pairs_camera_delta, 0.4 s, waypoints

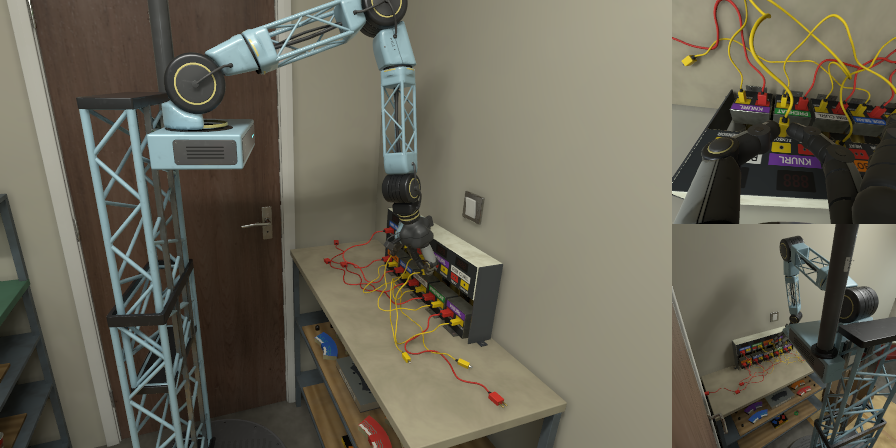R 270 131 1255, 33 83 45, -40 -31 86, 7, tips 0 -17 175, 30 127 155, 0 13 177, -30 126 155. Base. Camera 737, 2 -94 -34

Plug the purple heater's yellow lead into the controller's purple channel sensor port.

position x=+8 y=+2 z=+6 rotation rx=+0.3 ry=-1.2 rz=-0.7 grip=-7 thumb thumb_x=+0 thumb_y=+23 thumb_z=-12 index index_x=+0 index_y=+0 index_z=+0 middle middle_x=+0 middle_y=-35 middle_z=-20 ring ring_x=+0 ring_y=+0 ring_z=+0 | base forward=+0 left=+0 turn_left=+0.0
